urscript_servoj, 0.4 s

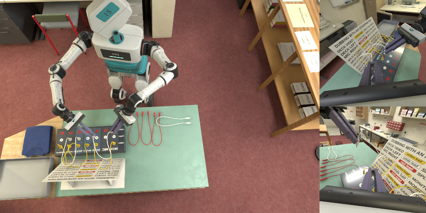R joints 89 25 -75 55 -60 52 -45, 709 -27 207, 39 78 -48, 89 -45 0, 11. L joints 120 33 -107 73 -65 52 -2, 675 106 277, 55 -46 -70, -64 -77 0, 11. Torso joints 356. Base. Camera 962 401 1507, -37 -3 -93, -15 99 2
servoj([1.5506, 0.4332, -1.3176, 0.9527, -1.0444, 0.9054, -0.7905]) # right
rq_move(233) # right
servoj([2.0932, 0.5705, -1.8636, 1.2757, -1.1369, 0.9019, -0.0280]) # left
rq_move(234) # left
set_torso([0.356])
set_base([0.000, 0.000, 0.0000])

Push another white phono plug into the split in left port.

servoj([1.5685, 0.4951, -1.4169, 1.0247, -1.0835, 0.7699, -0.6577]) # right
rq_move(255) # right
servoj([2.0479, 0.5769, -2.0734, 1.4535, -1.3464, 0.5242, 0.2474]) # left
rq_move(255) # left
set_torso([0.354])
set_base([0.000, 0.000, 0.0001])
